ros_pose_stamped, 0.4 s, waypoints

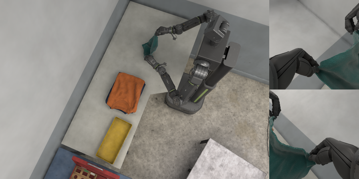R 499 -146 1032, 61 22 -76, 71 26 65, 0, tips 16 35 105, 20 47 107, 8 45 106, -10 38 102, -23 39 92. L 502 95 1035, 68 -34 -65, -58 29 -76, 0, tips 13 -33 104, 18 -42 106, 3 -40 106, -11 -39 102, -23 -40 92. Base. Camera 258 885 2825, 13 -25 -96, -93 -37 -3
right_pose: {position: {x: 0.4986, y: -0.1460, z: 1.0323}, orientation: {x: 0.538, y: 0.768, z: 0.285, w: 0.199}}
right_gripper: {position: 0.0000}
right_thumb: {thumb_x: 0.0161, thumb_y: 0.0354, thumb_z: 0.1048}
right_index: {index_x: 0.0195, index_y: 0.0467, index_z: 0.1068}
right_middle: {middle_x: 0.0076, middle_y: 0.0449, middle_z: 0.1057}
right_ring: {ring_x: -0.0104, ring_y: 0.0382, ring_z: 0.1024}
right_little: {little_x: -0.0227, little_y: 0.0393, little_z: 0.0919}
left_pose: {position: {x: 0.5025, y: 0.0950, z: 1.0348}, orientation: {x: -0.479, y: 0.771, z: -0.356, w: 0.223}}
left_gripper: {position: 0.0000}
left_thumb: {thumb_x: 0.0126, thumb_y: -0.0334, thumb_z: 0.1041}
left_index: {index_x: 0.0182, index_y: -0.0423, index_z: 0.1055}
left_middle: {middle_x: 0.0028, middle_y: -0.0398, middle_z: 0.1057}
left_ring: {ring_x: -0.0108, ring_y: -0.0385, ring_z: 0.1019}
left_little: {little_x: -0.0227, little_y: -0.0402, little_z: 0.0919}
base: {forward: 0.0000, left: 0.0000, turn_left: 0.000}

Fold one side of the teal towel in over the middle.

right_pose: {position: {x: 0.5377, y: -0.1473, z: 1.0830}, orientation: {x: 0.529, y: 0.745, z: 0.331, w: 0.237}}
right_thumb: {thumb_x: 0.0190, thumb_y: 0.0755, thumb_z: 0.0777}
right_index: {index_x: 0.0148, index_y: 0.0184, index_z: 0.0924}
right_middle: {middle_x: 0.0040, middle_y: 0.0332, middle_z: 0.0989}
right_ring: {ring_x: -0.0103, ring_y: 0.0381, ring_z: 0.1023}
right_little: {little_x: -0.0226, little_y: 0.0393, little_z: 0.0918}
left_pose: {position: {x: 0.5378, y: 0.0943, z: 1.0864}, orientation: {x: -0.490, y: 0.746, z: -0.376, w: 0.249}}
left_thumb: {thumb_x: 0.0193, thumb_y: -0.0724, thumb_z: 0.0781}
left_index: {index_x: 0.0149, index_y: -0.0178, index_z: 0.0913}
left_middle: {middle_x: 0.0050, middle_y: -0.0270, middle_z: 0.0979}
left_ring: {ring_x: -0.0108, ring_y: -0.0391, ring_z: 0.1019}
left_little: {little_x: -0.0231, little_y: -0.0404, little_z: 0.0919}
